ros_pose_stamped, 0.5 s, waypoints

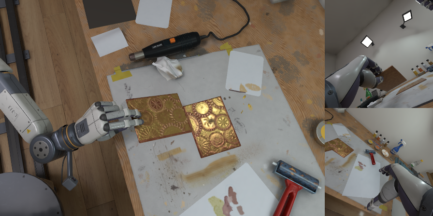R 586 -227 218, 0 0 -100, 100 0 0, 96, tips 15 -12 123, 21 106 124, 4 106 125, -13 107 122, -28 104 102. L 584 98 81, 97 0 -23, -23 0 -97, 0, tips 15 -40 124, 23 -53 125, 5 -53 125, -10 -42 56, -22 -42 51. Camera 547 -95 694, 16 31 -94, 95 -31 6
right_pose: {position: {x: 0.5858, y: -0.2266, z: 0.2177}, orientation: {x: 0.707, y: 0.707, z: 0.000, w: 0.000}}
right_gripper: {position: 0.0960}
right_thumb: {thumb_x: 0.0149, thumb_y: -0.0120, thumb_z: 0.1231}
right_index: {index_x: 0.0211, index_y: 0.1056, index_z: 0.1242}
right_middle: {middle_x: 0.0039, middle_y: 0.1063, middle_z: 0.1253}
right_ring: {ring_x: -0.0126, ring_y: 0.1067, ring_z: 0.1216}
right_little: {little_x: -0.0281, little_y: 0.1043, little_z: 0.1022}
left_pose: {position: {x: 0.5843, y: 0.0984, z: 0.0811}, orientation: {x: -0.555, y: 0.554, z: -0.438, w: 0.440}}
left_gripper: {position: 0.0000}
left_thumb: {thumb_x: 0.0148, thumb_y: -0.0404, thumb_z: 0.1239}
left_index: {index_x: 0.0234, index_y: -0.0532, index_z: 0.1254}
left_middle: {middle_x: 0.0051, middle_y: -0.0530, middle_z: 0.1252}
left_ring: {ring_x: -0.0099, ring_y: -0.0425, ring_z: 0.0558}
left_little: {little_x: -0.0218, little_y: -0.0418, little_z: 0.0506}

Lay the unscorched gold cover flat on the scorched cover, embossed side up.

right_pose: {position: {x: 0.5858, y: -0.2267, z: 0.2176}, orientation: {x: 0.707, y: 0.707, z: 0.000, w: 0.000}}
left_pose: {position: {x: 0.6982, y: 0.0618, z: 0.1050}, orientation: {x: -0.608, y: 0.610, z: -0.359, w: 0.360}}
left_gripper: {position: 0.0002}
left_thumb: {thumb_x: 0.0168, thumb_y: -0.0604, thumb_z: 0.1159}
left_index: {index_x: 0.0215, index_y: -0.0432, index_z: 0.1216}
left_middle: {middle_x: 0.0056, middle_y: -0.0429, middle_z: 0.1201}
left_ring: {ring_x: -0.0100, ring_y: -0.0431, ring_z: 0.0557}
left_little: {little_x: -0.0212, little_y: -0.0414, little_z: 0.0509}
